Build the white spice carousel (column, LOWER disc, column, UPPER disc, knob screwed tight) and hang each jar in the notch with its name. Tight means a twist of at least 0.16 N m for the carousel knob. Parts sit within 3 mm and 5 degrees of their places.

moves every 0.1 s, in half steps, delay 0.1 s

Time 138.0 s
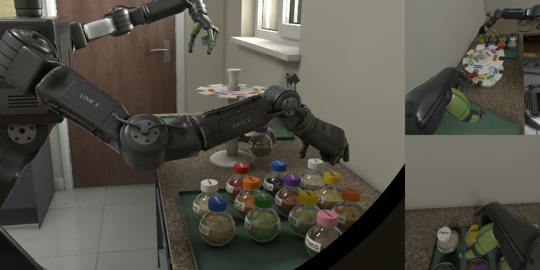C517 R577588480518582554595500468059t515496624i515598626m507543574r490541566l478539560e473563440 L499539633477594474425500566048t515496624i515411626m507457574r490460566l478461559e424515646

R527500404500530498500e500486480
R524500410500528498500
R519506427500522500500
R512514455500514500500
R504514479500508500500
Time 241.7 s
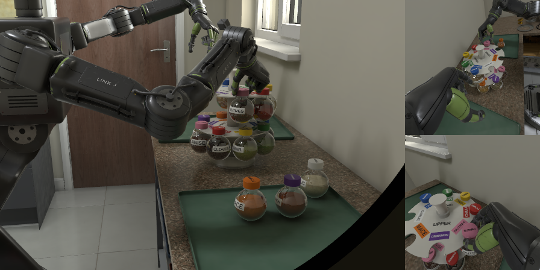C517 R533559551473582550588500547022t515520625i515568626m507545563r490542556l478542551e483552461 L499539633477594474425500566048t515496624i515411626m507457574r490460566l478461559e424515646

R557496524
R557496532500500498500
R547496534
R530496529
R515498516
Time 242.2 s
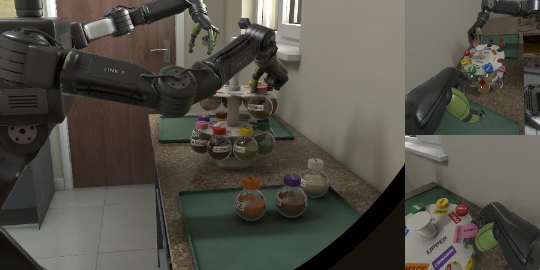C517 R547559560472582550588500548022t515520625i515568626m507545563r490542556l478542551e485544476 L499539634477594474425500566048t515496624i515411626m507457574r490460566l478461559e424515646

R503500504
R497502496
R497504494
hold
hold
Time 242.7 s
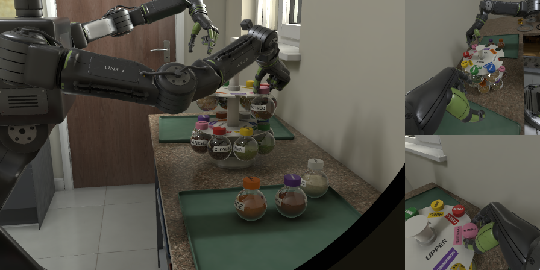C517 R548560561473582550588500547022t514520625i515568626m507545563r490542556l478542551e485544477 L499538633477594474425500566048t515496624i515411626m507457574r490460566l478461559e424515646

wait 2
Rt502516497i503484496r500501500
Rt501506499i501494499
Rt500499500i500501500r500499500
Rt499497500i499503500r500499500
Rt500495500i500505500
